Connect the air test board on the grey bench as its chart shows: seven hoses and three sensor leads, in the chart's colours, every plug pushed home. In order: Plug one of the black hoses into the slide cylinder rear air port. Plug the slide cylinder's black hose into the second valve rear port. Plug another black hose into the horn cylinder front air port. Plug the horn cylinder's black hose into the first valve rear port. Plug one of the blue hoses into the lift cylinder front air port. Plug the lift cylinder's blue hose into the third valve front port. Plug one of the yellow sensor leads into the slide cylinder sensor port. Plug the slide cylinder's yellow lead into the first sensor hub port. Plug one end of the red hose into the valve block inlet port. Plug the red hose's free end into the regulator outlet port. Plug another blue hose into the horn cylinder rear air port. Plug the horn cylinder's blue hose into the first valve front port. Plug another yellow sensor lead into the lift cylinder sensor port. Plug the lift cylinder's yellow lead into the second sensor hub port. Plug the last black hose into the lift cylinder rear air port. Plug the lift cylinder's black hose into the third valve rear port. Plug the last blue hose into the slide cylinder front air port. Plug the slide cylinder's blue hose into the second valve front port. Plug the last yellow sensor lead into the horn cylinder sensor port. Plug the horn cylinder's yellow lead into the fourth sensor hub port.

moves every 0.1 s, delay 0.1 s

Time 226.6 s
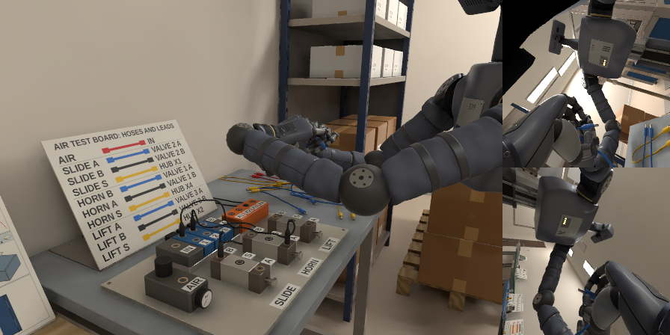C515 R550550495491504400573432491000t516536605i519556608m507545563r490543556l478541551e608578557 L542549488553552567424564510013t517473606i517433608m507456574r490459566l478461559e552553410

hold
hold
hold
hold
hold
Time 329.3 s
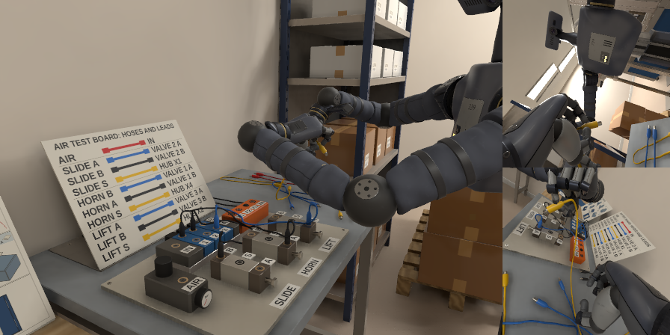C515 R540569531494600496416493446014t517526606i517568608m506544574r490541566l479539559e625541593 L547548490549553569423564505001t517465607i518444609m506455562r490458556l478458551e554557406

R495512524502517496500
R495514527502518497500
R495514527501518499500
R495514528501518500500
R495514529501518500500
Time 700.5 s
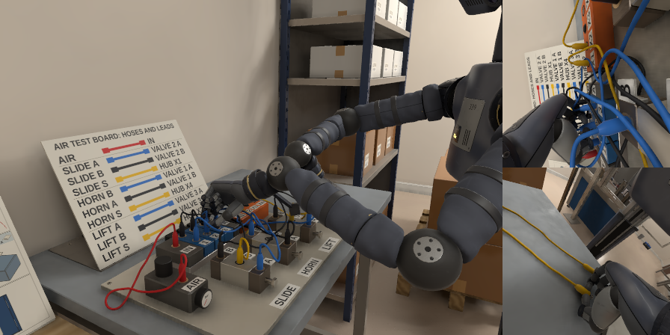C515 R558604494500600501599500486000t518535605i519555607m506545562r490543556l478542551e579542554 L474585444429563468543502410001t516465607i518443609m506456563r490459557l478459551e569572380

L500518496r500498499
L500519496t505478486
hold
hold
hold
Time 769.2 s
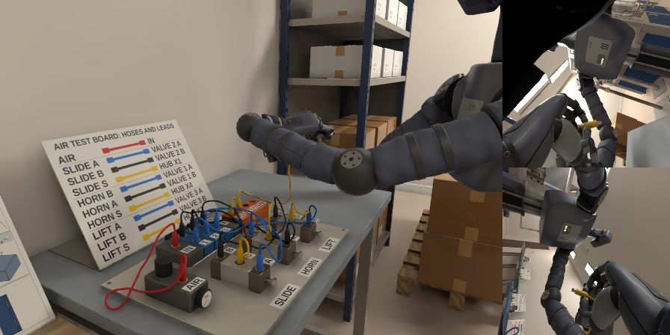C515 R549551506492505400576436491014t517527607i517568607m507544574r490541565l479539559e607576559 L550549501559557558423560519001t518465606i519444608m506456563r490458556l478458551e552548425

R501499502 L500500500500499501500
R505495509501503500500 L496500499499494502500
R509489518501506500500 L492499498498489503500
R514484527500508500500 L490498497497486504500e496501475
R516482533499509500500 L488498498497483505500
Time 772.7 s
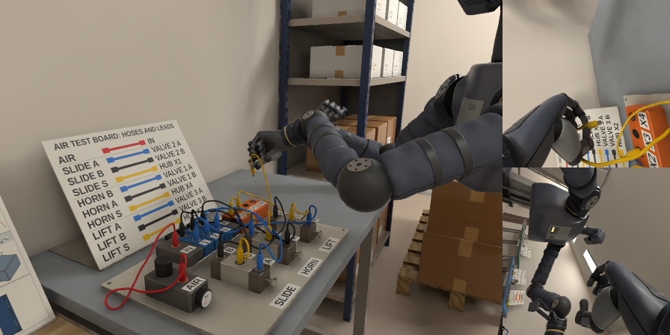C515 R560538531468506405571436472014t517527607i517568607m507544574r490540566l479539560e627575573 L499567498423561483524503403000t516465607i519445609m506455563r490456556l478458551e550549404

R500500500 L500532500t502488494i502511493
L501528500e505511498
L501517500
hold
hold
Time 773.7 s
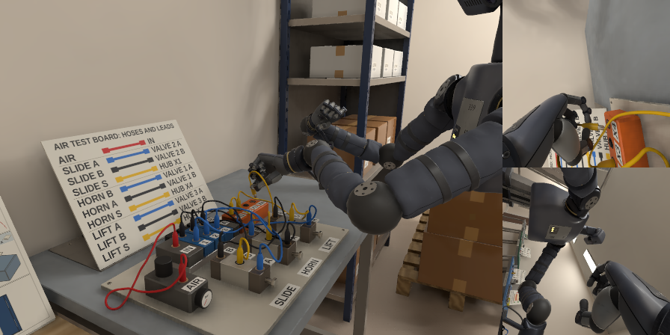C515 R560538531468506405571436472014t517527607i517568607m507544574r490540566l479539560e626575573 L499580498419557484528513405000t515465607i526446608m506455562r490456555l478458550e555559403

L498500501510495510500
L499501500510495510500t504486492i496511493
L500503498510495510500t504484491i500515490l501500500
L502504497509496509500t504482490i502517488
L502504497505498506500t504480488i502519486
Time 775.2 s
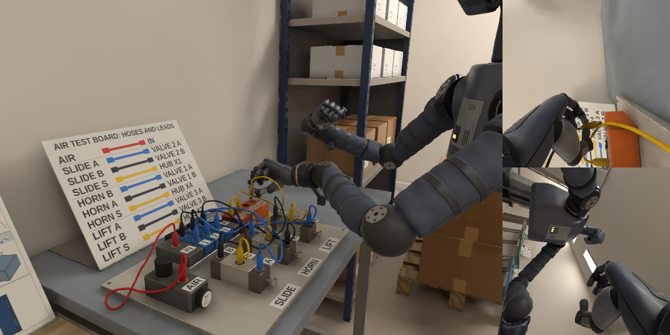C515 R560538530468506405571436472014t517527607i517568607m507544574r490540566l479539560e626575573 L499581497412543482533530411001t515465607i518445609m506455562r490456555l478458551e562570404

L501501501488500495500e491487507
L501501501489500496500
L501500500493500498500
L501500500498500499500
hold
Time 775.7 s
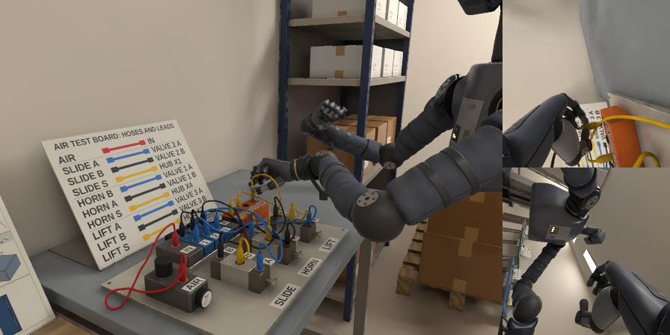C515 R560538531468506405571436472014t517527607i517568607m507544574r490540566l479539560e627575573 L500582497414545474534511407001t513465607i519445609m506455563r490456555l478458551e559565407

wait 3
L500500500501500501500
L500501500503500502500
L500502501503500502500
L500503501503500501500
L500505500502500501500
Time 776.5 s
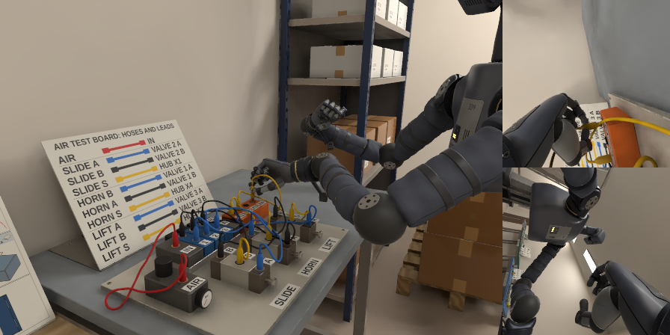C515 R560538530468506405571436472014t517527607i517568607m507544574r490540566l479539560e626575573 L500582497414544475534515407001t513465607i519445609m506455563r490456555l478458551e559566407

L499506499
L500505499
Lt502488494i503515490
Lt503486492i504517487
Lt503484491i504518485
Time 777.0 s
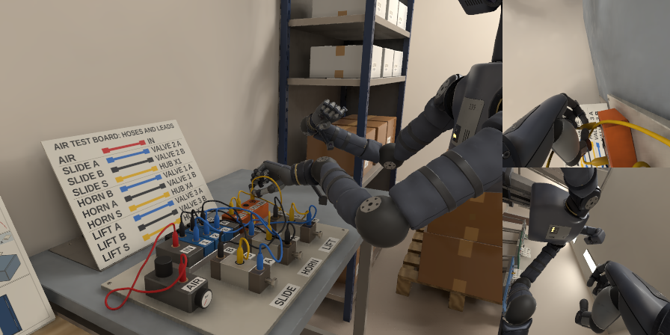C515 R560538531468506405571436472014t517527607i517568607m507544574r490540566l479539560e627575573 L500584497413543476534517407000t513465607i519445609m506455563r490456555l478458551e560567407

Lt503481489i504521483
L500505499t504479487i505522481
L500507499
L501509498t505480488
L501510497
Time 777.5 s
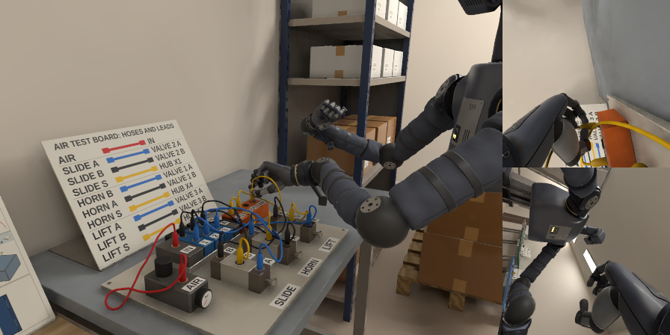C515 R560538531468506405571436472014t517527607i517568607m507544574r490540566l479539560e627575573 L499584497413543476534517407000t512465606i519445609m506455563r490456555l478458551e560567407

L500512496
L500513496t510478486i505521484
L500515496
L500516496
L500514497
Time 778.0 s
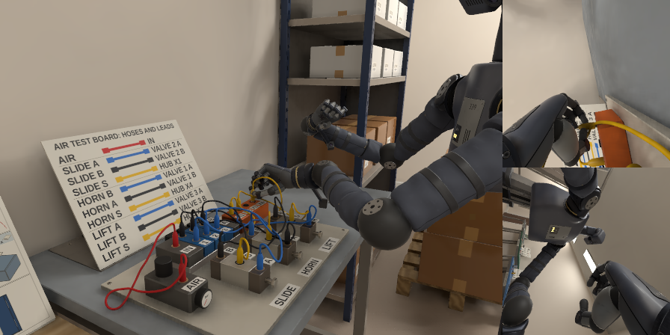C515 R560538531468506405571436472014t517527607i517568607m507544574r490540566l479539560e627575573 L500586497413543477534518408000t511464606i519445609m506455563r490456555l478458551e561568406

hold
hold
L500507498
L500503498
L500499500
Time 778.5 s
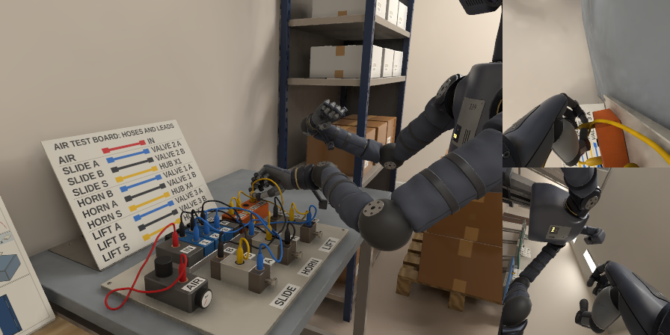C515 R560538530468506405571436472014t517527607i517568607m507544574r490540566l479539560e627575573 L500586497413543477534518408000t511464606i518444609m506455563r490456555l478458551e561568406

L500497501
hold
Lt507481489i504518487m500500499
Lt506486492i503514491r500500499l500500499
Lt505489494i502512493
hold
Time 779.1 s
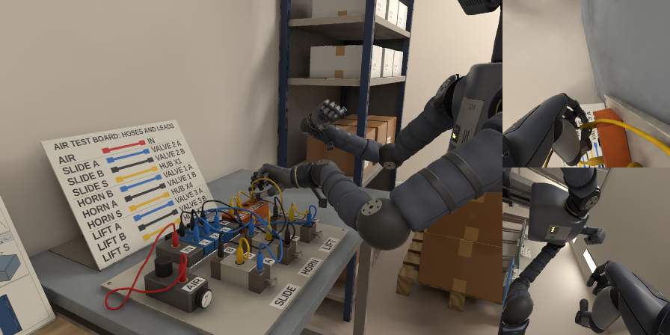C515 R560538530468506405571436472014t517527607i517568607m507544574r490540566l479539560e626575573 L499586497413543476534517407000t514465607i519445609m506455562r490456555l478458550e561568407

Lr500500501l500500501
L500500500
L500499500t504486492i499514491m500500501l501500501
L501498500t505484491i500515490
Lt504488494i499512493
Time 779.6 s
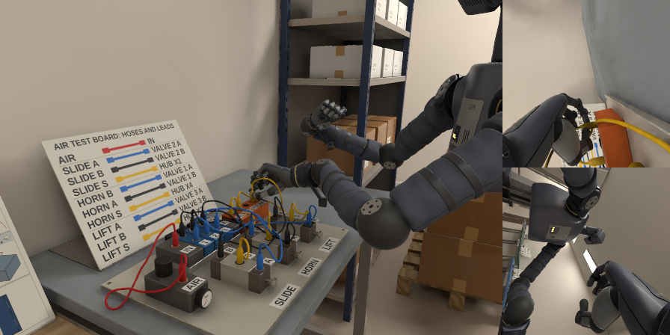C515 R560538531468506405571436472014t517527607i517568607m507544574r490540566l479539560e627575573 L499585497413544476534517407000t515465607i521445609m506455562r490456556l478458551e561568407

hold
Lt504486492i502513491
Lt504488493i501511492
hold
Lt504486493i502512492
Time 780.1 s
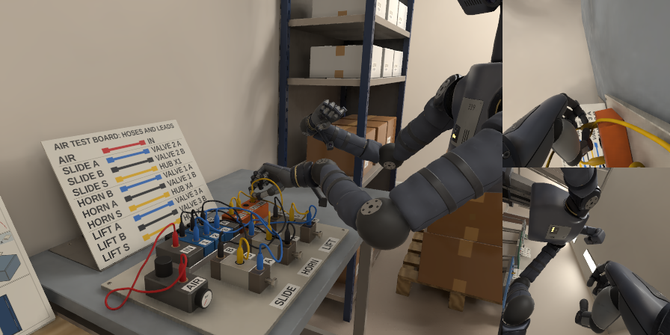C515 R559538531468506405571436472014t517527607i517568607m507544574r490540566l479539560e627575573 L499585497413543476534517407001t515466607i519445609m506455563r490456556l478458551e561568407

L501497501t504484492i503514491
Lt505482490i504516489
Li502515489
Lt504486493i502512492m500500499r500500499
Lt504484491i503514490
Lt504481489i503517488
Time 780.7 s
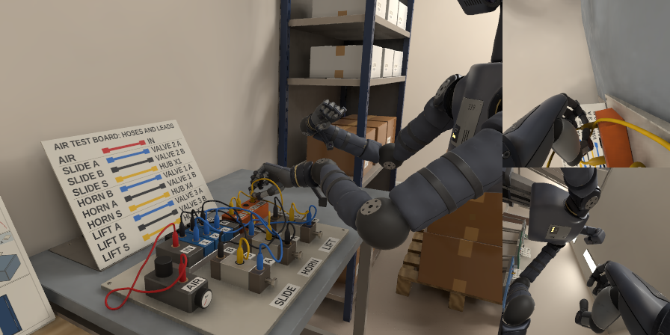C515 R559538530468506405571436472014t517527607i517568607m507544574r490540566l479539560e626575573 L499585497413543476534516407001t515466607i519446609m506455563r490456556l478458551e561568407

Lt505479487i504518486
Lt505478487i504519486m500500501r500500501
Lt504484491i503512490m500501503r500501502l500501501
Lt503495497i500500496m500501506r500502506l501502505
Lt503504499i499490498m500501509r500501506l500501506
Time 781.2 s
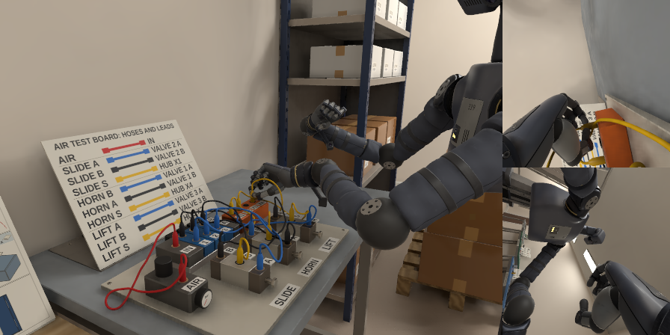C515 R559538530468506405571436472014t517527607i517568607m507544574r490540566l479539560e626575573 L499585497413543476534516407000t515466607i519446609m507455564r490457557l478459551e561568407

Lt503506500i499489499m500501505r500501504l501502507
Lt501507500i498489500r500500502
L500502499t500504500i499496500m500500502r500500502
Lt500501500m500500504r500500502l500500501
L500501499500500499500t500499500i500502501r500500502
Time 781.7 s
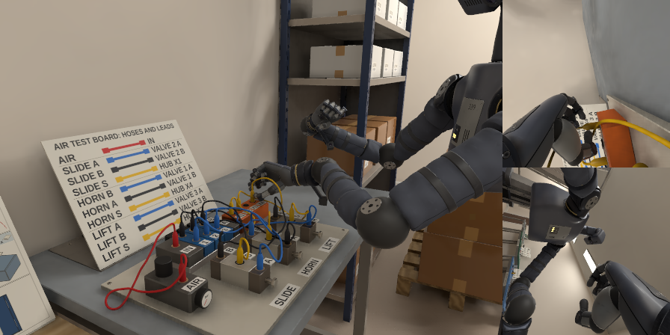C515 R560538531468506405571436472014t517527607i517568607m507544574r490540566l479539560e627575573 L500584497413543476534517407013t518472606i517433607m507457571r490458563l479461559e561568407

L503499500501500495500e497496500
L506497501502500491500r500501501
L508496502503500488500r500501501
L509495502504500487500
L509493503504500487500r500501501
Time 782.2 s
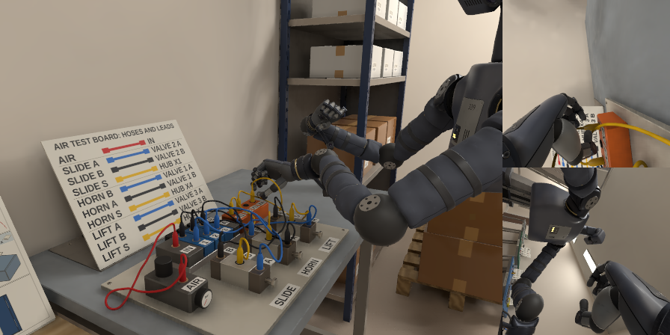C515 R560538531468506405571436472014t517527607i517568607m507544574r490540566l479539560e627575573 L503584498420556478536515408011t518471606i517435608m507457574r490459565l479461559e560566407

L509491504504500486500
L510482507505499484500
L512473510505499484500t500503500i500498500
L517464512504500487500e490482516
L521460511502500491500
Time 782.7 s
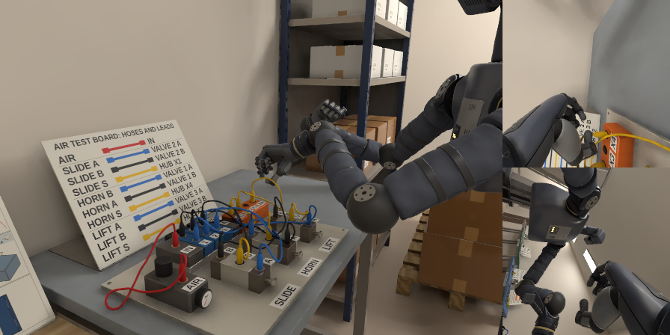C515 R560538530468506405571436472014t517527607i517568607m507544574r490540566l479539560e626575573 L509575502439578483541512409012t518472606i517434608m507457574r490460566l479461559e557562411

L524458510501500495500
L526458509
L527458507
L526460507
L522465507e494476517
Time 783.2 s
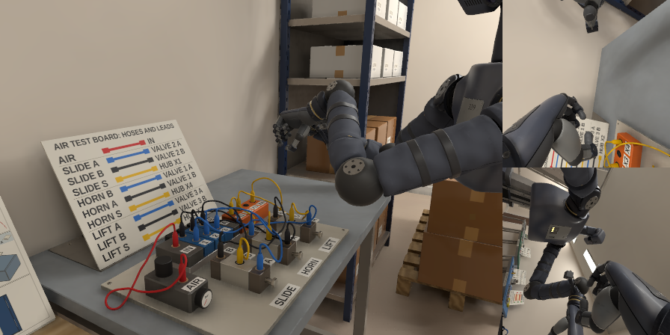C515 R560538531468506405571436472014t517527607i517568607m507544574r490540566l479539560e626575573 L524552507444582485541511409014t518474606i517433608m507456574r490460566l479461559e553552421

L517473505e491471508
L509486502e494480503
L502496500
hold
L500500500
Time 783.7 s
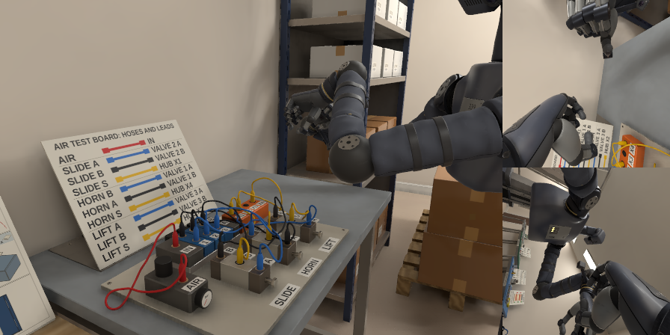C515 R560538530468506405571436472014t517527607i517568607m507544574r490540566l479539560e627575573 L530542508444582484541511409014t518474606i517433608m507456574r490460566l479461559e550542425

hold
hold
hold
L499501500
hold
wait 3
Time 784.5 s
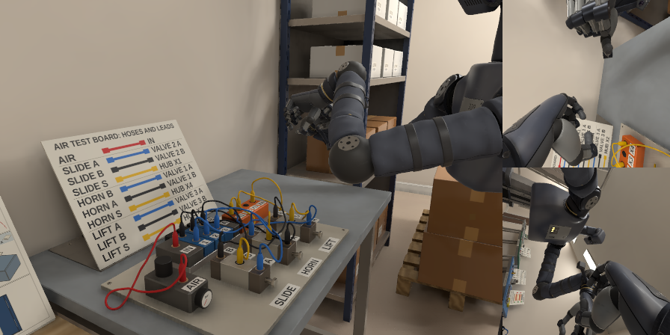C515 R560538531468506405571436472014t517527607i517568607m507544574r490540566l479539560e627575573 L529542509444582484541511409014t518474606i517433608m507456574r490460566l479461559e550542425

hold
hold
hold
hold
hold
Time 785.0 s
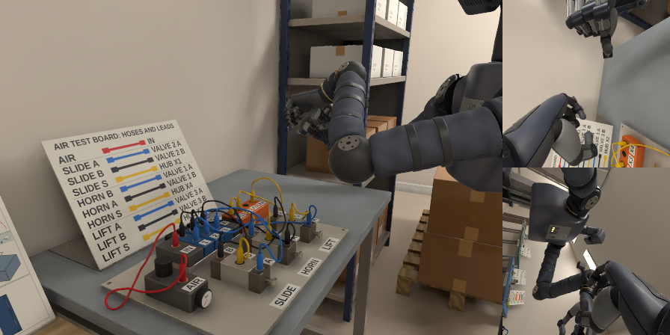C515 R560538531468506405571436472014t517527607i517568607m507544574r490540566l479539560e627575573 L529542509444582484541511409014t518474606i517433608m507456574r490460566l479461559e550542425

done
